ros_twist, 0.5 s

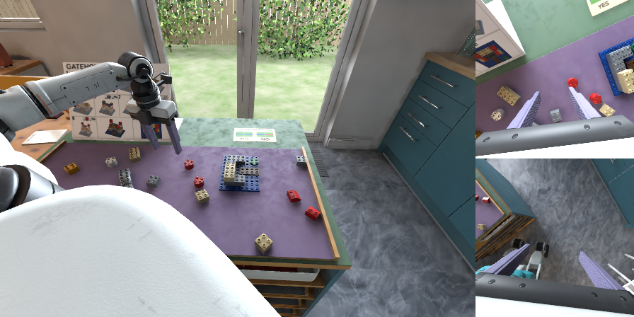R 361 -270 347, 0 0 -100, 0 -100 0, 128. L 310 614 90, 9 4 -100, 50 -86 1, 73. Base. Head 48 41. Camera 127 62 504, 51 56 -66, 74 -67 0

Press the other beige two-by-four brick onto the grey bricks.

right_twist: {linear: {x: 0.000, y: 0.000, z: 0.000}, angular: {x: 0.00, y: 0.00, z: 0.00}}
right_gripper: {position: 0.128}
left_twist: {linear: {x: -0.127, y: 0.215, z: -0.035}, angular: {x: -0.13, y: 0.11, z: 1.27}}
left_gripper: {position: 0.073}
cmd_vel: {linear: {x: 0.000, y: 0.000}, angular: {z: 0.000}}
head: {pan: 0.00, tilt: 0.00}
